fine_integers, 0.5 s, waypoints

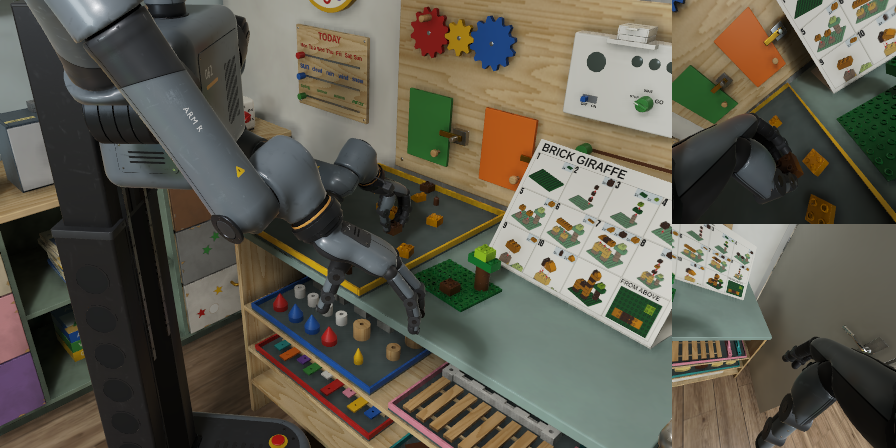R 395 -315 986, 0 0 -100, 100 0 0, 96, tips 17 -13 122, 29 106 123, 6 107 125, -18 107 121. L 412 312 783, 2 2 -100, -63 -78 -3, 25, tips 16 -25 123, 25 -67 124, 6 -67 124, -14 -42 56. Base. Camera 438 -987 1464, -11 88 -47, 99 12 -1
39508,-31522,98631,22211,22213,-3,9600,1683,-1272,12193,2906,10597,12349,560,10700,12461,-1797,10680,12108,41197,31228,78333,-29397,10324,-147,2498,1637,-2547,12301,2533,-6682,12436,560,-6706,12422,-1353,-4249,5606,0,0,0

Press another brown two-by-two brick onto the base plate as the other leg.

39529,-31541,98620,22215,22221,-2,9600,1682,-1267,12195,2905,10594,12350,560,10697,12462,-1797,10676,12109,49292,21470,76771,-28657,12370,-313,1040,2228,-6448,10597,2332,-4579,11637,560,-4692,11497,-1334,-4172,5667,-2,0,0
